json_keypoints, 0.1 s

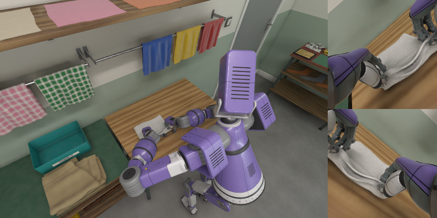R 418 73 62, 8 0 -100, 100 6 8, 0, tips 19 43 122, 20 61 126, 4 56 125, -13 51 122. L 435 231 63, 8 -2 -100, -97 23 -8, 0, tips 20 -43 122, 25 -59 126, 5 -56 125, -12 -53 122. Base. Camera -91 528 1052, 51 -41 -75, -61 -80 2
{"right": {"points": [407.8, 73.0, 181.6, 407.4, 72.8, 61.2, 427.6, 73.9, 62.8], "thumb": [18.7, 43.4, 121.7], "index": [20.2, 61.1, 126.3], "middle": [4.0, 56.4, 124.5], "ring": [-12.5, 51.4, 121.5]}, "left": {"points": [426.0, 233.6, 182.5, 425.2, 233.4, 62.1, 444.8, 228.9, 63.6], "thumb": [20.3, -42.6, 121.8], "index": [25.4, -59.2, 125.8], "middle": [4.5, -56.3, 124.7], "ring": [-12.4, -52.9, 122.1]}, "base": [0.0, 0.0, 0.000]}

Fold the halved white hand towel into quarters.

{"right": {"points": [429.2, 72.1, 194.7, 422.2, 71.8, 74.5, 442.2, 72.9, 75.0], "thumb": [20.7, 73.4, 104.7], "index": [19.7, 35.2, 115.1], "middle": [4.7, 46.2, 119.6], "ring": [-12.6, 52.1, 121.5]}, "left": {"points": [447.0, 230.3, 195.1, 439.8, 232.1, 74.9, 459.3, 227.6, 75.3], "thumb": [20.6, -73.0, 105.5], "index": [19.5, -36.3, 115.5], "middle": [4.5, -45.1, 119.6], "ring": [-12.4, -51.9, 122.1]}}
